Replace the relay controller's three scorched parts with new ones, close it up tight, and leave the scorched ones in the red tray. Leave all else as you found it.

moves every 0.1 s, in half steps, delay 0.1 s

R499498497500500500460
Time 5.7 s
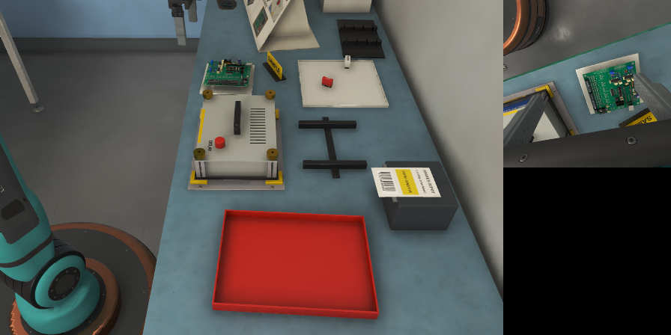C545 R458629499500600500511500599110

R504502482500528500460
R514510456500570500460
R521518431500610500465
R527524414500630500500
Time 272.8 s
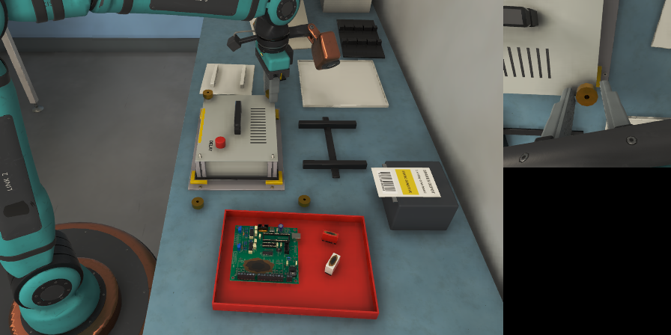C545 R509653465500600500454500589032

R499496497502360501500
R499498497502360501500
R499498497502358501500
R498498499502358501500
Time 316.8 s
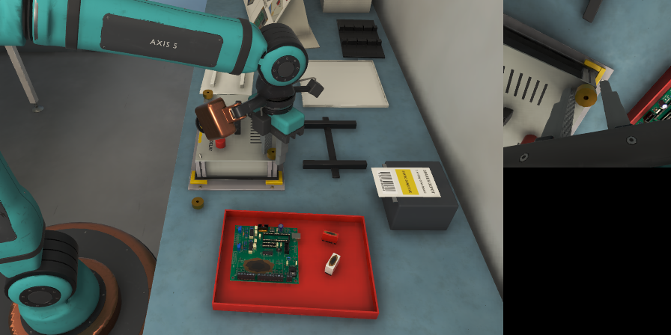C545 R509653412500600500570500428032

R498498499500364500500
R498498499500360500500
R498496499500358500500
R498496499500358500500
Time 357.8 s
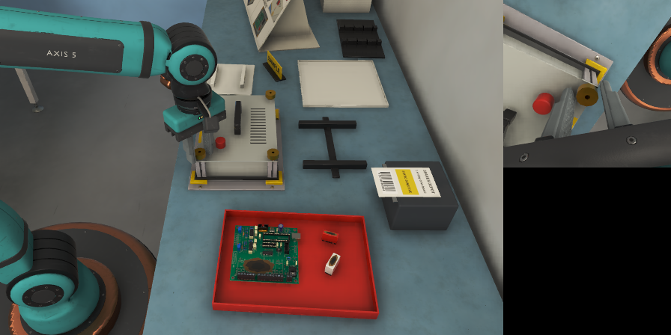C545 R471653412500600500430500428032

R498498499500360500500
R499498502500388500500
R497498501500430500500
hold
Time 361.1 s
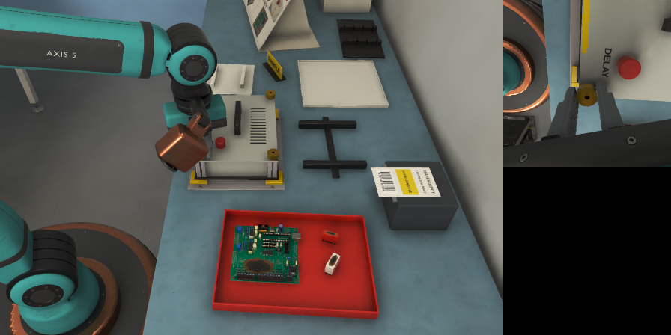C545 R471653412500600500600500508023

R500498500500642500500
R498498499500640500500
R498498499500612500500
R498498499500570500500
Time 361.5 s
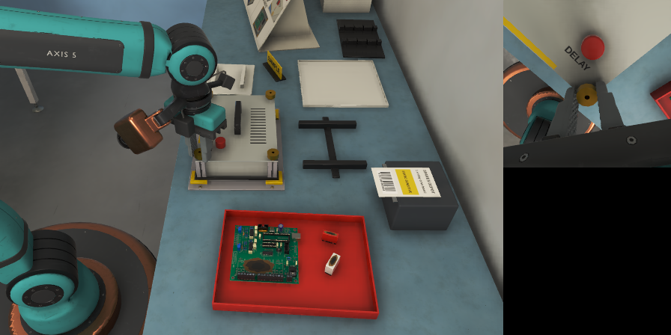C545 R471653412500600500575500434023

hold
hold
hold
hold
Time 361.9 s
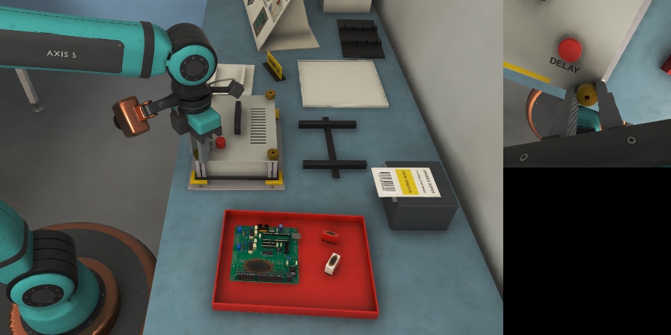C545 R471653412500600500559500420023

R498498499500464500510
R498498499500426500509
R498498499500388500500
R498498499500372500500
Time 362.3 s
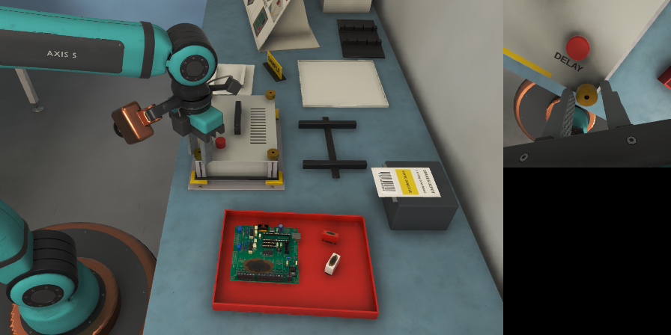C545 R471653412500600500582500442032

R500498500500364500500
R499498502500360500500
R499498502501358498500
R497498501501358498500
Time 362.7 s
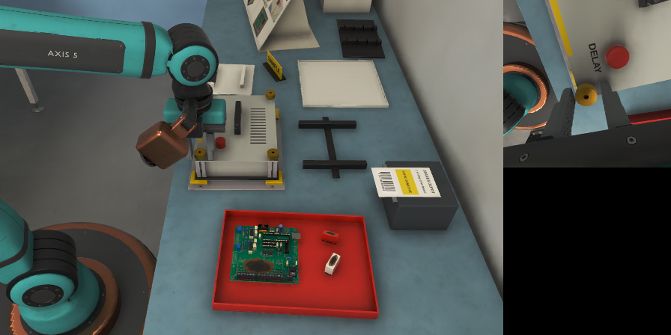C545 R471653412499600500600500508032

R498498499501360498500
R498498499499360497500
R498498499501360498500
R498498499501358498500
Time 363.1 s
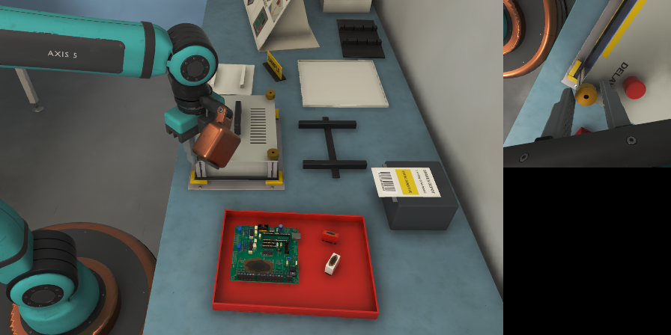C545 R471653413500600500555500584032

R498498499500358500500
R498498499500358500500
R497498501500360500500
R497498501501360498500
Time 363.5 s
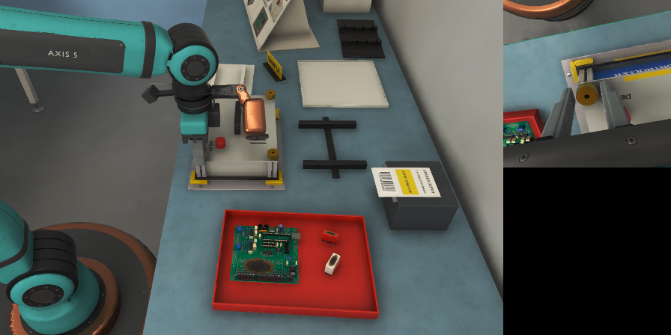C545 R471653412499600500477500597032

R498498499501360498500
R498498499501360498500
R498498499502360501500
R498498499502360501500
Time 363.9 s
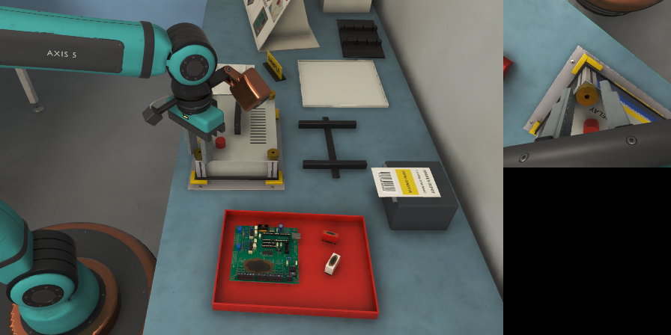C545 R471653413500600500414500550032

R498498499500358500500
R498496499500358500500
R498496499500358500500
R498498499499360502500
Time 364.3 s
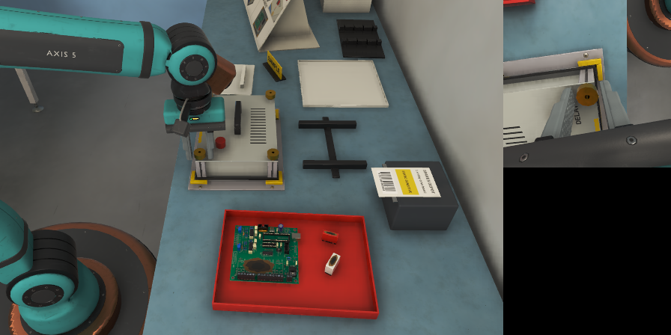C545 R471653412500600500404500472032

R498498499500360500500
R498498499500360500500
R498498499500358500500
R498498499499360502500
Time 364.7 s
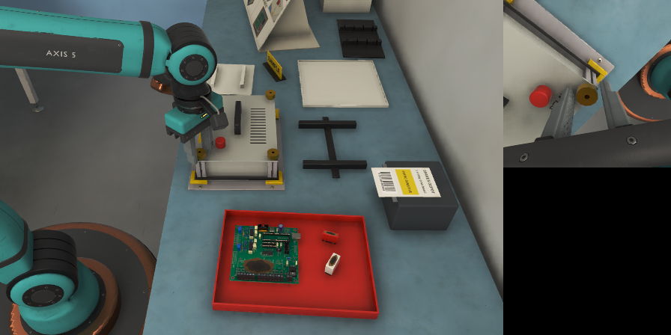C545 R471653412500600500445500416032

R499498502499388502500
R499498502500432500500
R499498502500472500500
R498498499
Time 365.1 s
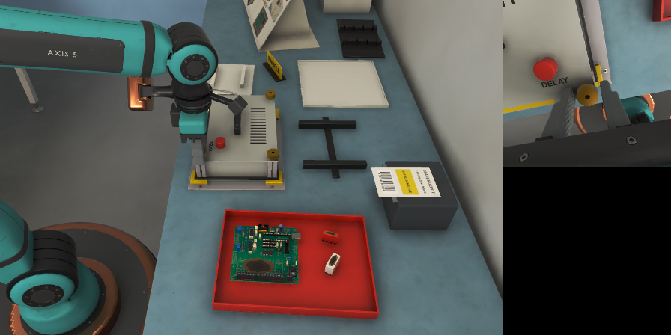C545 R471653413500600500502500400032

hold
hold
R498498499500536500468
R498498499500572500500
R498498499500612500500
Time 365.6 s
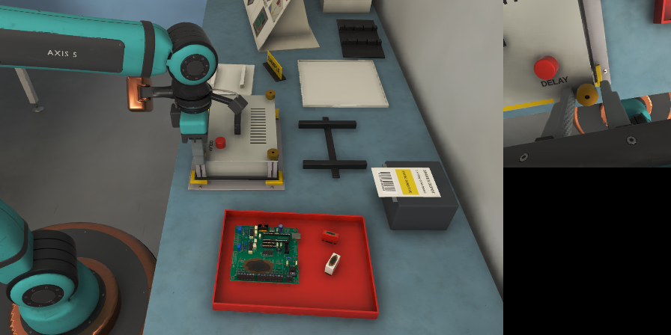C545 R471653412500600500500500400026

R498498499500630500500
R498498499500640500500
R497498501500644500500
R497498501500646500500
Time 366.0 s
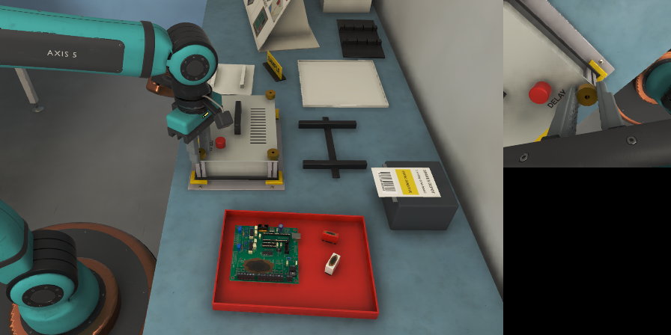C545 R471653412500600500429500429024

R497498501500646500500
R497498501500646500500
R497498501500644500500
R497500501500644500500
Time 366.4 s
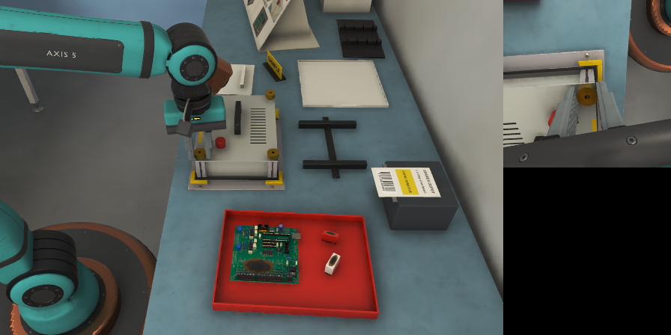C545 R471653412500600500400500495024

R499500502500644500500
R499500502500646500500
R500500500500646500500
R500500500500646500500
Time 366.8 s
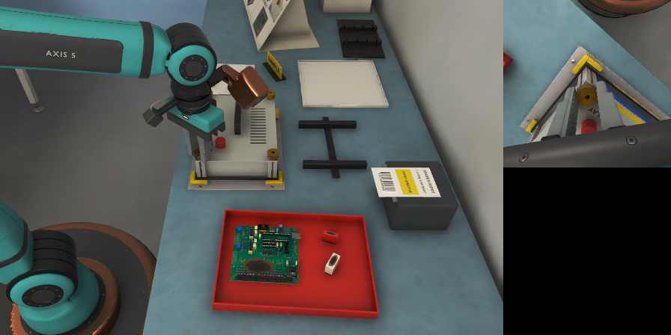C545 R471653412500600500437500578024

R500500500500644500500
R500500500500644500500
R500500500500644500500
R500500500500646500500
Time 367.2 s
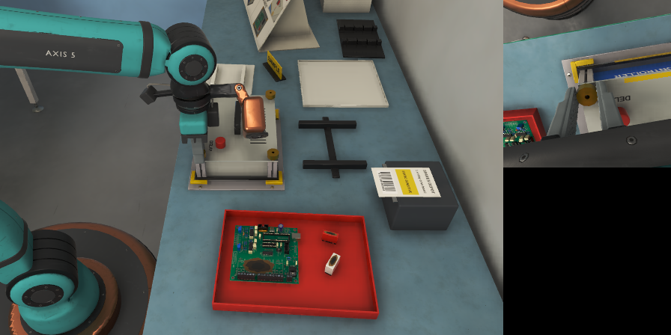C545 R471653412500600500515500599024

R500500500500646500500
R500500500500648500500
R498500499500648500500
R498500499500650500500
